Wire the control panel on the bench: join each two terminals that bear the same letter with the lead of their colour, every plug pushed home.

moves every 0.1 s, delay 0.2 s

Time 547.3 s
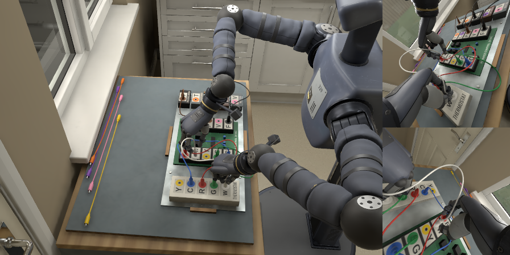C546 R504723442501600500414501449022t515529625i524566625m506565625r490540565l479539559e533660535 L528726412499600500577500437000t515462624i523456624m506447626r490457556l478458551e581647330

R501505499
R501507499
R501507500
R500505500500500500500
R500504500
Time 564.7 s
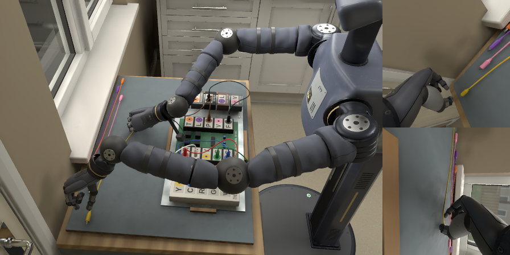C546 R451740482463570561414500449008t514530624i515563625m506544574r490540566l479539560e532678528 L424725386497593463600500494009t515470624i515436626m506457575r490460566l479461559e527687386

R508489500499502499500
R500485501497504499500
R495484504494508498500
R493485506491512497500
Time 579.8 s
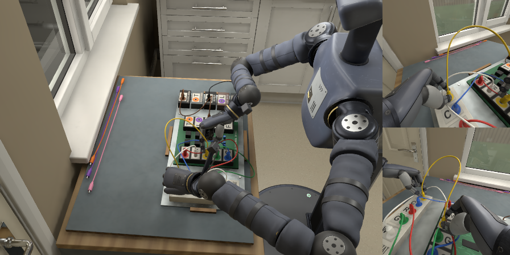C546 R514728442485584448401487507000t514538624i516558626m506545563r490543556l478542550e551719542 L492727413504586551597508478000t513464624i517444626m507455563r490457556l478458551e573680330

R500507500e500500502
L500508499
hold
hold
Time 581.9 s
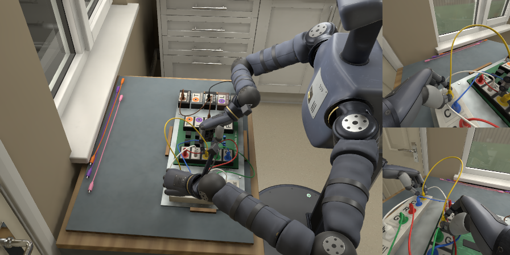C546 R514729442485584447401487507000t516538625i516558626m506545563r490543556l478542550e551719542 L492729412504586551597508478000t515463624i524444627m507455563r490457556l478458551e573680330

R498501500t500499499i500499498m500499504r500499504l501498505 L499500501t502501499i496501498m500500506r500504505l501502505
Rt500493500i500505499m500500507r500498509l501497507 L499501500t503506500i499494499m500501509r500501506
R499500500t499493500i499506500m500500505l500499504 Lt503506500i499492499r500501505l501502506
Rt499494500i499506500l500500502 L499500500t502506501i499493500m500500505
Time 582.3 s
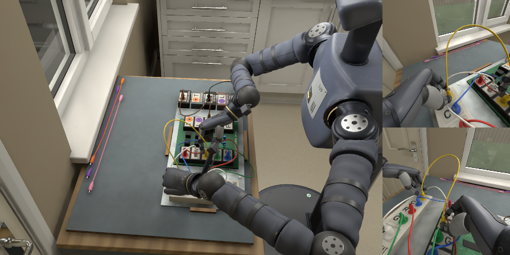C546 R514729442485584448401487507001t515535624i516559625m506544566r490542559l478540554e551719542 L492728413505586551597508478001t513465624i516442626m507456568r490460560l478460554e573680330

R501498505t500497500i499503500m500500502r500500502l501500502 L499498496t501502500i500497500r500500502
R503497510t500499500i500501500m500500502l501500502 L499497490r500500502l500500502
R504497514501499500500t500501500m500500502 L499496485499501501500t500499500r500500502
R504496516502498500500m500500502l500500501 L499496483498502501500r500500502
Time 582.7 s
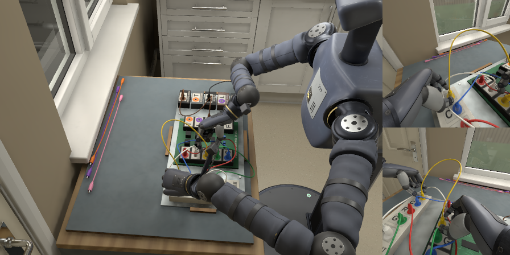C546 R514728444485584448401488507010t515529624i515564625m507544571r490541566l479539558e551719543 L491728411505586551597508478010t516471624i515436625m507456574r490460564l478461559e573680330

R502494514506494501500i500499500 L499495486494505501500t500495499i500503499r500500501l501500500
R500493510510490501500m500500502e491479512 L499494491491507503500t500489497i501509498m500501497r500499498l501500497
R498493508512488500500 L498494494489509504500t501485495i502513496m500500497r500500497
R498494507514487500500 L499494494488510504500t501489497m500500497r500500497
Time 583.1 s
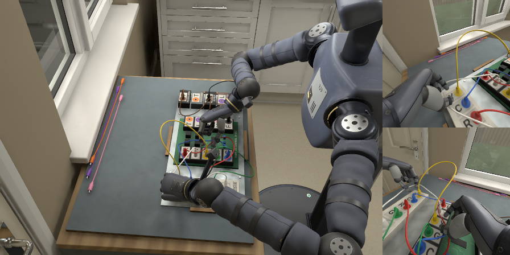C546 R515726450488587453401486500009t515530624i515564625m507544573r490541566l478539559e552716549 L491726405506589545596508472006t516467624i516438624m507456574r490460566l479461560e576679329

R499494506514487500500 L500494494488510503500t499510503i498492503m499500502r500500502l500500502e494495502
R499494506514487500500 L500494494488510503500i498490503r500500502l500500502e495493501
R499493507514487500500 L500494494488510504500i498490503m500500502r500500502
R499493506513487500500 L499494494488510504500t500505501i499493501m500500501r500500501l500500501
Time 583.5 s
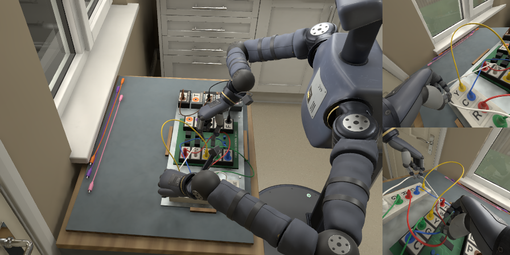C546 R515724453495595470403488479009t515530624i515564625m507544574r490541566l478539559e546706551 L491724401506596528590507457000t516463623i516442624m506456572r490460564l479461558e574677329

R499494506513487500500 L499494494488509504500t500504500
R499495506513487500500 L500494494489509504500t500504500
R499495505512489500500 L500496495490508503500t499505501i499496501
R499496503509492500500 L500497496492506502500t499505501
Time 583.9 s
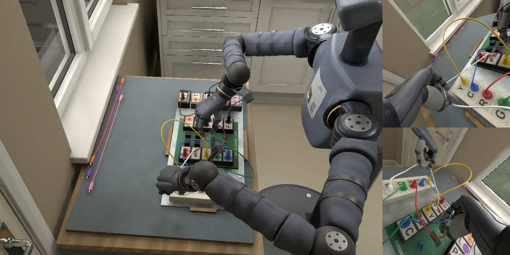C546 R515721457499599489409495458009t515530624i515564625m507544574r490541566l478539559e542697551 L490721398502600510582503444007t516468624i516437625m506456574r490460566l479461560e572675330

R500497501505496500500 L499498497496503501500
Rt500499500 L499499498499501501500
R500500500500500500500 Lt498506501
Li498496500
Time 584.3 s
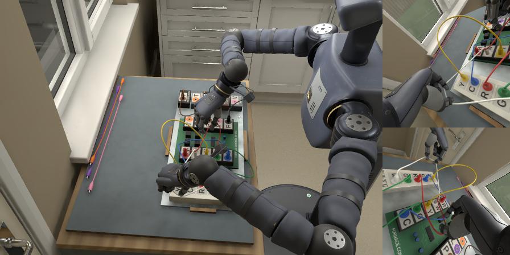C546 R514720459500600500414500449008t515531624i515564625m507544574r490541566l478539559e540692550 L490720397500600500578500437007t516469624i516436626m506456574r490460566l479461560e570675331

Lt499502500i499499500
Lt499506501i500493501m500500503
Lt499518503i500481503m499499520
Rt500498500 Lt499529502i504466501m498478542
Rt500498501 Lt499541499i505468501m498446545
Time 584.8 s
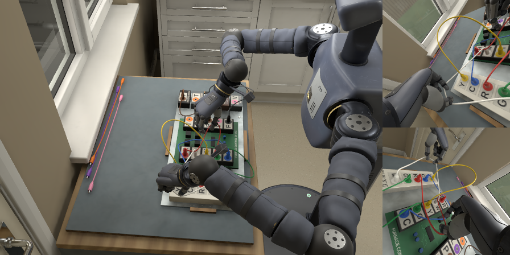C546 R514720459500600500414500449009t515530624i515564625m507544574r490541566l478539559e540692550 L490720397500600500577500437008t516469624i516436626m506457577r490460566l479461560e571674331

Lt499539497i505466497m501447527
Lt497535496i505470496m502466507
Rt499501500 Lt497521495i503485496m502483500
Lt497514496i502493498
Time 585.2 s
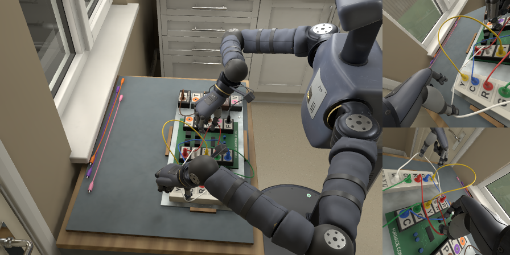C546 R514720459500600500414500449010t515529625i515564625m507544574r490541566l478539559e540692550 L490720397500600500578500437083t517503625i521404627m505406626r490460566l479461560e571674331

Lt497511496
R500500500 Lt497507497
Lt497503498
Lt497499500
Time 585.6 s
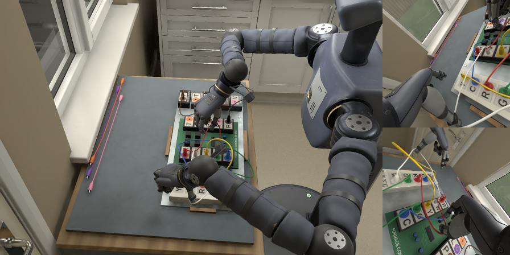C546 R514720459500600500414500449009t515530625i515564625m507544574r490541566l478539559e540692550 L490720397500600500578500437096t516518621i524394624m506394626r490460566l479461560e571675331

Ri500501500 Lt497497501
Rt500494501i500509502m499500507 Lt498497501
Rt500480502i499523503m498505525 Lt498497501
Rt500467500i505533500m497528544 Lt498497501
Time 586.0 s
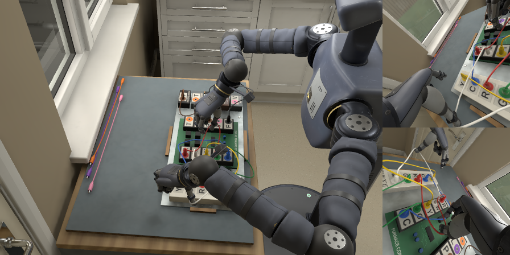C546 R514720459500600500414500449010t515529625i516565625m507544575r490541566l478539559e540692550 L490720397500600500578500437096t515517621i524394624m506394626r490460566l479461560e571675331

Rt500465497i506529497m501558541 Lt499497501
Ri503519496m502554523
Rt498483496i504508498m501531504
Rt497486496m501512499
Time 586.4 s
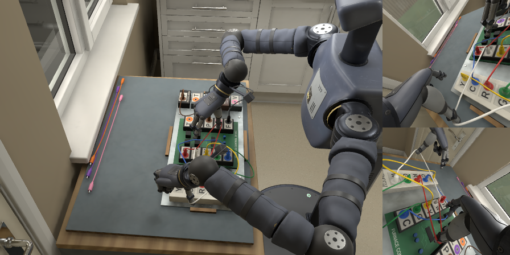C546 R514720458500600500414500449078t518500626i521601626m505585625r490541566l478539559e540692550 L490720397500600500578500437096t515512623i524394624m506394626r490460566l479461560e571675331

Rt496486496i502501500
Rt495485495m500503500 Lt497501499
Rt494485495 Lt497502499
Rt494485494
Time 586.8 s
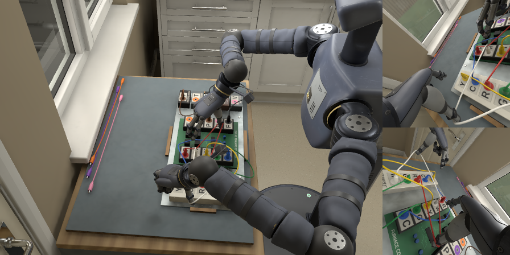C546 R514720458500600500414500449096t519494625i524605624m507606625r490541566l478539559e540692550 L490720396500600500578500437096t516511623i524394624m506394626r490460566l479461560e571675331

Rt495502499i500494501m500494500 Lt498492501i500506501m500505500
Rt496512500i500487501m500488500 Lt499486501i500512501m500511499
Rt497513500m500488500 Li500513501m500511500
Rt498510500i500494499m500488500 Li500511500m500512500
Rt499508500i500493499m500488500 Lt499494500i500511500m500512500
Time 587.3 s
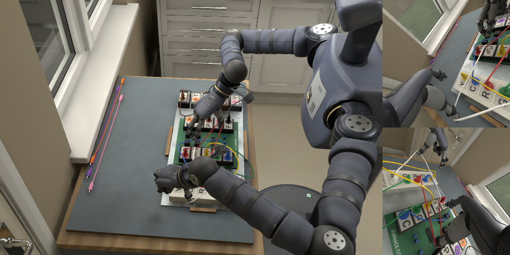C546 R514720458500600500414500449084t517500625i523597627m507600625r490541566l478539559e540692550 L490720396500600500578500437089t516504624i524401626m506400625r490460566l479461560e571675331

Rt499508500i500490500m500488500 Lt499500498i500511500m500512500
Rt499508500i500490500m500488500 Lt499499498i500511500m500512500
Rt500508500i500489500m500488500 Lt499491500i500512500m500512500
Rt500509500i500489500m500488500 Lt499489500i500512500m500512500
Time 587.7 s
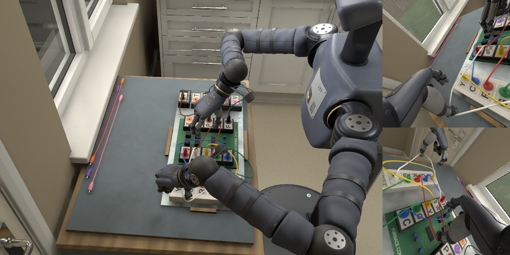C546 R514720459500600500414500449057t515513625i523586626m507584625r490541566l478539559e540692550 L490720397500600500578500437063t516494625i524417626m506415625r490460566l479461560e571675331

Rt500510500i500488500m500489500 Lt499489500i500511500m500512500
Rt500504500i500494500m500495500 Lt499490500i500506500m500505500
Rt500504500i500494500m500497500 Lt499489500i500503500m500504500
Rt500504499i500497499m500497499 Lt499496500i500502500
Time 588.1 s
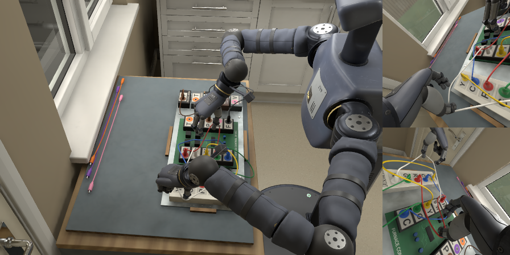C546 R514720459500600500414500449031t515524625i523571626m507569626r490541566l478539559e540692550 L490720397500600500578500437039t516485625i524431626m506431626r490460566l479461560e571675331

Rt500502500m500499500 Lt499496499i500506499m500506499r500500499l500500499
Rt500501500i500499500 Lt499495500i500500499m500501500r500500501l501500500
Lt499494499i500502499m500501499r499500500
Lt500491498i499503499m500503499r500500498l500499498
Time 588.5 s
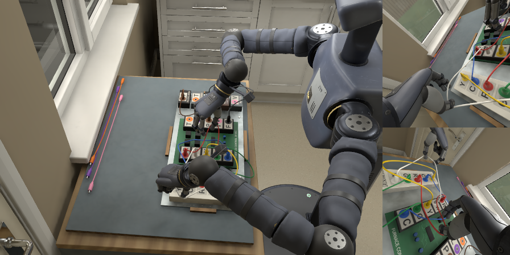C546 R514720459500600500414500449022t515529624i523566625m507565625r490541566l478539559e540692550 L490720397500600500578500437026t516477625i524436626m506436625r490460566l478461560e571675331

Lt500490497i499506499m500505498r500500497l500500497
L500500501t499494499i500504500m500503500r500500497l501500497
R499500497 L500501504t499499500i500501500r500500497l501499498
R498501493 L500501507r500500497l501500498
